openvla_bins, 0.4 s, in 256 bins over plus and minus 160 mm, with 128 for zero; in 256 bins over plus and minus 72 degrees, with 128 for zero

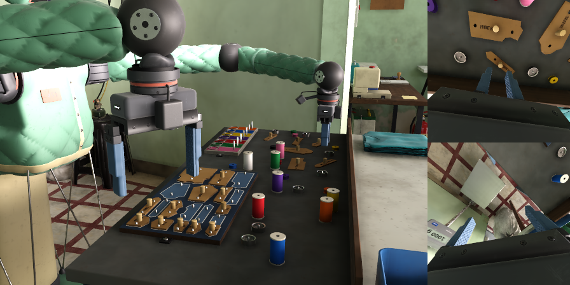R -79 48 612, 1 96 27, 78 -18 60, 110. L 359 -6 1388, 1 96 27, 36 -25 90, 30. Camera 1250, -1 -96 -27

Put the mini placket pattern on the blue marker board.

128 128 128 128 128 128 254 131 131 132 128 128 128 70
